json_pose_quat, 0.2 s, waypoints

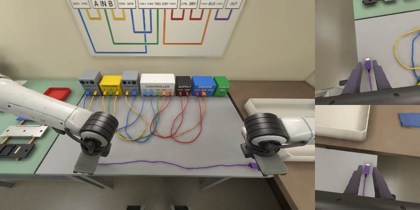R 278 -365 49, -2 -51 -86, -100 3 0, 30. L 284 255 48, 0 50 -87, 100 -1 0, 30. Base. Head 0 48. Camera 149 0 501, 67 0 -74, 0 -100 0
{"right": {"position": [0.278, -0.365, 0.049], "rotation": [0.189, 0.673, -0.691, 0.182], "gripper": 0.030}, "left": {"position": [0.284, 0.255, 0.048], "rotation": [0.183, -0.685, -0.681, -0.183], "gripper": 0.030}, "base": [0.000, 0.000, 0.000], "head": [0.001, 0.837]}

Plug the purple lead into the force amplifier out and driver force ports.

{"right": {"position": [0.279, -0.369, 0.031], "rotation": [0.187, 0.666, -0.699, 0.182]}, "left": {"position": [0.285, 0.259, 0.031], "rotation": [0.180, -0.687, -0.681, -0.180]}, "head": [0.002, 0.837]}
